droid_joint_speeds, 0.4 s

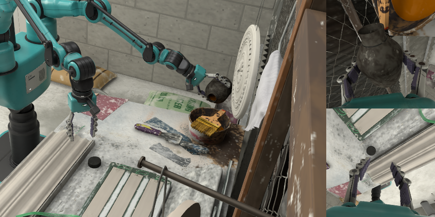R joints 28 43 116 0 90 -162, 595 -474 162, 0 0 -100, -71 -70 0, 64. L joints -12 77 109 -37 37 124, 990 67 150, 86 19 -48, -50 7 -86, 98. Torso joints 158. Camera 1082 -1419 994, -18 81 -55, 95 30 12

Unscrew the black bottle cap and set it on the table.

[0.00, 0.00, 0.00, 0.00, 0.00, 0.00, 0.45, -0.02, 0.01, 0.01, -0.16, 0.01, 0.03, 0.24, 0.000]
